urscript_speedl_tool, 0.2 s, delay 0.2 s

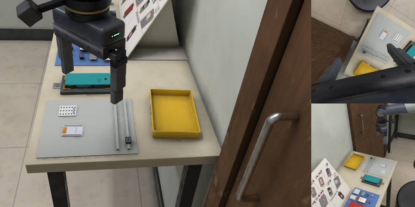R -82 330 456, 0 100 0, -78 0 63, 110. Base. Camera 531, 5 63 77, 100 -8 0

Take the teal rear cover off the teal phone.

speedl(in_tool([-0.092, 0.194, 0.058, -0.03, -0.03, 0.58]), a=5)
rq_move(0)
set_base([0.000, 0.000, 0.00])
